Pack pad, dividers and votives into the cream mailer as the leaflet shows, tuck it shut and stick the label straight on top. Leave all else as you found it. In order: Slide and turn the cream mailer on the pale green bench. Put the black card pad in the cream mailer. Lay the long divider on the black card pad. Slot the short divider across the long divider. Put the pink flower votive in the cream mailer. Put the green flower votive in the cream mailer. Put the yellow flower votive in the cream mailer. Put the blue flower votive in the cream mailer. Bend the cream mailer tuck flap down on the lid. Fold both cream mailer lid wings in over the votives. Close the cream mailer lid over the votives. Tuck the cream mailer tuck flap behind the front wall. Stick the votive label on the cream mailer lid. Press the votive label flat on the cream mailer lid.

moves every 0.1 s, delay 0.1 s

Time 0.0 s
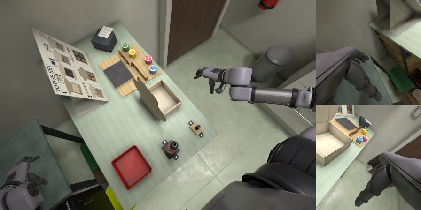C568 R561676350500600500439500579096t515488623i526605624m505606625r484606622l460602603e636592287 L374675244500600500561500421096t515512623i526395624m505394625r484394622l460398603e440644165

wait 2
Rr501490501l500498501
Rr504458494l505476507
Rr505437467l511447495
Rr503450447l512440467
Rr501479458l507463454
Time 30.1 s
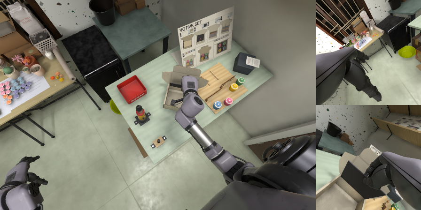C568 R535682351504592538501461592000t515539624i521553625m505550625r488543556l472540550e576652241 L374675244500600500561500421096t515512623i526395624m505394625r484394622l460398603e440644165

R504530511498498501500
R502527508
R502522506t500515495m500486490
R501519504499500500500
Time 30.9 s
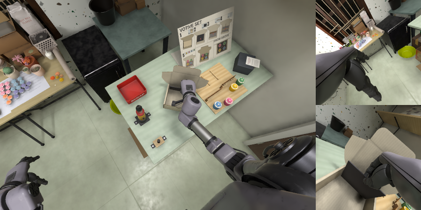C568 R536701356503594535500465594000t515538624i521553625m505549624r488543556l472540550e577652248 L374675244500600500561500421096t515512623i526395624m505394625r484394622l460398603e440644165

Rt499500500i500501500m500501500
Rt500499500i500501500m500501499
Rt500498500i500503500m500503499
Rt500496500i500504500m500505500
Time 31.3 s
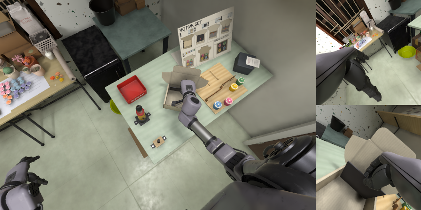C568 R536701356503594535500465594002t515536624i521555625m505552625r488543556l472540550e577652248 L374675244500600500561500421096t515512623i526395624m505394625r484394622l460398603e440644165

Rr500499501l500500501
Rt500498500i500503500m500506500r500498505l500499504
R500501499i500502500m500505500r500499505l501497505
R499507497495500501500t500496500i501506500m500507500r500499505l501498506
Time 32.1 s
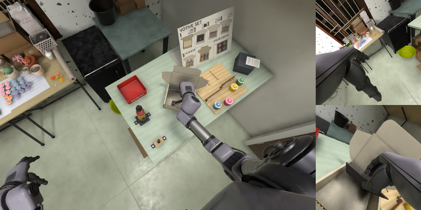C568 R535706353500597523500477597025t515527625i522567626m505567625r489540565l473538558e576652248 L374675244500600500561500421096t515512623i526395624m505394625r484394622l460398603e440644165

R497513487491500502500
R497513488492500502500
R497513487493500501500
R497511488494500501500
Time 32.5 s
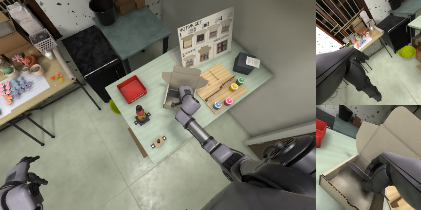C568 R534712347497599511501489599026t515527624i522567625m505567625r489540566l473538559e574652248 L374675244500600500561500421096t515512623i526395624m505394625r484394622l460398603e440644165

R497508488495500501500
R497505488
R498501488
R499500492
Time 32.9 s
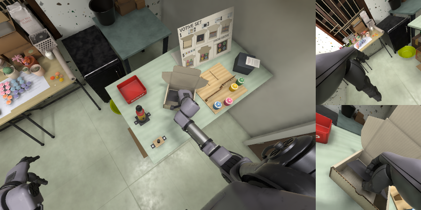C568 R533715342496600506501494600026t515527624i522567625m505567625r489540566l473538559e573652245 L374675244500600500561500421096t515512623i526395624m505394625r484394622l460398603e440644165

hold
R499500500
hold
hold
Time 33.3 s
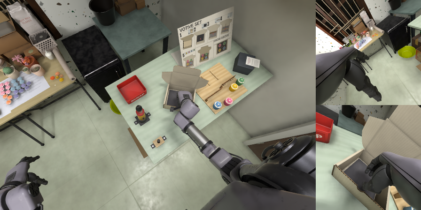C568 R532715341496600506501494600026t515527624i522567625m505567625r489540566l473538559e573652243 L374675244500600500561500421096t515512623i526395624m505394625r484394622l460398603e440644165

hold
R500487500
R500474500
R500467500
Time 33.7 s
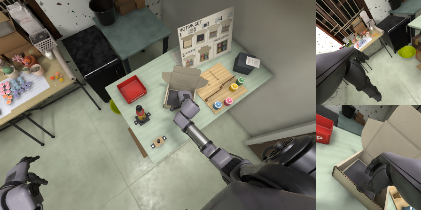C568 R532711341496600506501494600026t515527624i522567625m505567625r489540566l473538559e573652243 L374675244500600500561500421096t515512623i526395624m505394625r484394622l460398603e440644165

R500470500
R500481500
R500492500
hold
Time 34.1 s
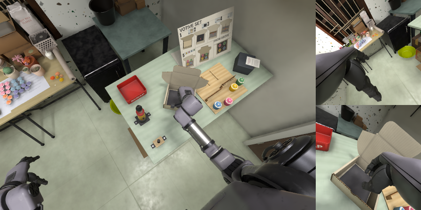C568 R532701341496600506501494600026t515527624i522567625m505567625r489540566l473538559e574652242 L374675244500600500561500421096t515512623i526395624m505394625r484394622l460398603e440644165

R500500500
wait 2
B500497500
B499490499
B498484499
B498486499
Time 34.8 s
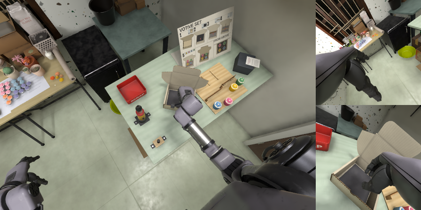C568 R532701340496600506501494600026t515527624i522567625m505567625r489540566l473538559e574652242 L373675244500600500561500421096t515512623i526395624m505394625r484394622l460398603e440644165

hold
hold
hold
hold
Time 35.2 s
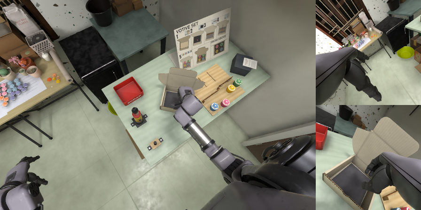C568 R532701341496600506501494600026t515527624i522567625m505567625r489540566l473538559e574652242 L374675244500600500561500421096t515512623i526395624m505394625r484394622l460398603e440644165

hold
hold
hold
hold
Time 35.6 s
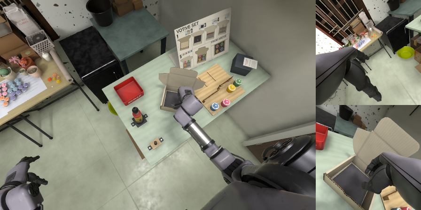C568 R532701341496600506501494600026t515527624i522567625m505567625r489540566l473538559e574652242 L374675244500600500561500421096t515512623i526395624m505394625r484394622l460398603e440644165

R525502499498493500500t500501500i500499500m500499500
R549503497496485499500t500504499m500498499
R564502496496481498500t500501500m500499500
R561500495498480499500
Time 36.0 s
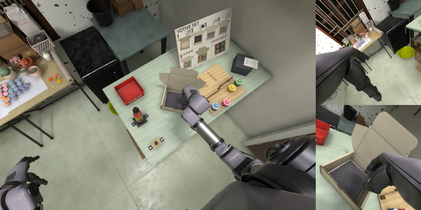C568 R542702340496600503491497600024t515528624i522567625m505566625r489540566l473538559e588649244 L374675244500600500561500420096t515512623i526395624m505394625r484394622l460398603e440644165

R560499496499478500500
R559500499499478500500
R557504510500478500500
R549510523501481500500
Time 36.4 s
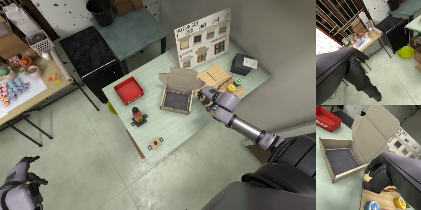C568 R567702338497600499461499592024t515528624i522566625m505566625r489540566l473538559e624627255 L374675244500600500561500420096t515512623i526395624m505394625r484394622l460398603e440644165

R535517536503486500500
R522521540504491500500
R510516528503496500500
R503507512502498500500
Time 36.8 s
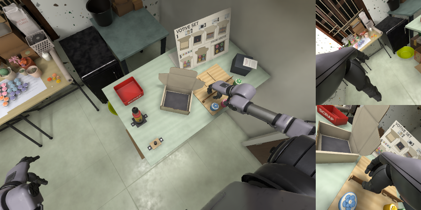C568 R583708352497600502442496581024t515528624i522566625m505566625r489540566l473538559e628619268 L374675244500600500561500421096t515512623i526395624m505394625r484394622l460398603e440644165

hold
hold
hold
R502511502
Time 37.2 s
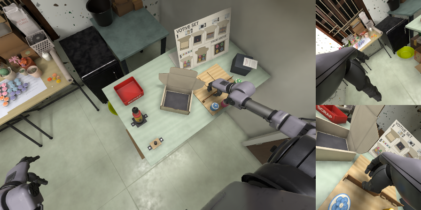C568 R584710355497600504441495580024t515528624i522566625m505566625r489540566l473538559e626621269 L374675244500600500561500421096t515512623i526395624m505394625r484394622l460398603e440644165

R502521503
R501524503
R501522502500499499500
R501520502
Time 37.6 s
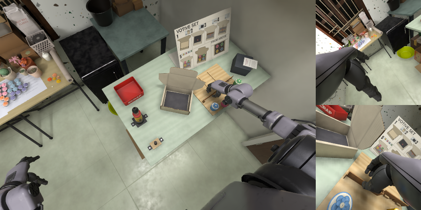C568 R584717356497600504441495580024t515528624i522566625m505566625r489540566l473538559e621626270 L374675244500600500561500421096t515512623i526395624m505394625r484394622l460398603e440644165

R500518501
R499511500
hold
R501500500
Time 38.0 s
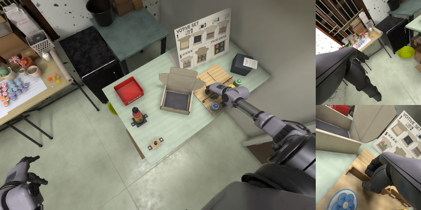C568 R584724356497600504440495580024t515528624i522566625m505566625r489540566l473538559e616631270 L374675244500600500561500421096t515512623i526395624m505394625r484394622l460398603e440644165

Ri500499500m500498500
Rt500504500i500496500m500495500
Rm500495500
Rt500504500i500496500m500495500
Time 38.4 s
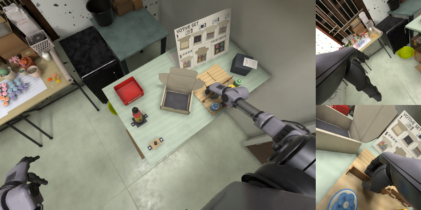C568 R584724356498600504440495580019t515530624i522564625m505563625r489540566l473538559e616631270 L374675244500600500561500421096t515512623i526395624m505394625r484394622l460398603e440644165

Rt500503500i500496500m500495500
Rt500503500i500496500m500495500
Rt500503500i500496500m500494500
Rt500504500i500496500m500494500
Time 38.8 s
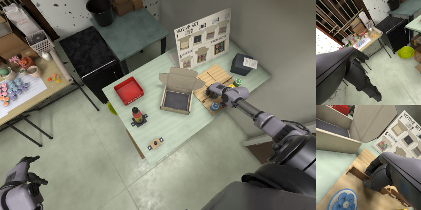C568 R584724356498600504440495580010t515533624i522560625m505557626r489540566l473538559e616631270 L374675244500600500561500421096t515512623i526395624m505394625r484394622l460398603e440644165

Ri500496500m500495499
Rt500504500i500495500
Rt500504500i500495500m500498500
Rt500502500i500499500m500499500
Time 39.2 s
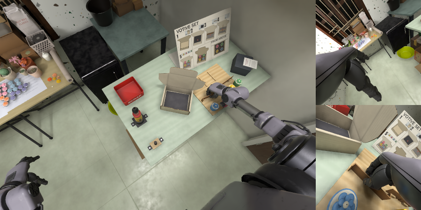C568 R585724356498600504440495580001t515537624i521555626m505551625r489540566l473538559e616631270 L374675244500600500561500421096t515512623i526395624m505394625r484394622l460398603e440644165

Rt501508497i500497498m500496498r500500499l500500499
Rt501514494i500494497m500493496r500500497l500500497
R500499500t502516494i499492497m500492496
R500493500m500492496r500500497l500500498
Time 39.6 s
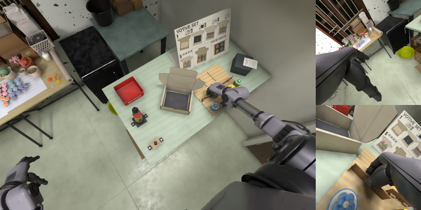C568 R585724356498600504440495580000t515539624i521554625m505550625r489540564l473538557e616631270 L374675244500600500561500421096t515512623i526395624m505394625r484394622l460398603e440644165

R500486500t501515495i499492497r500500497l500500498
R501479500l500500498
R500473500r500500497l500500498
R500468501
